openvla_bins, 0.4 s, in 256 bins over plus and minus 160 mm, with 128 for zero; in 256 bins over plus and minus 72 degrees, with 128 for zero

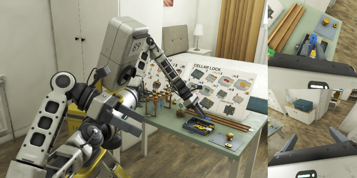R 10 87 579, 89 45 -1, -8 13 -99, 110. L 377 143 1275, 60 80 -6, -49 31 -81, 23. Base. Camera 652, 0 -94 -34

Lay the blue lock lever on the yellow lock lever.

128 128 128 128 128 128 255 110 151 132 128 146 135 36 128 128 128
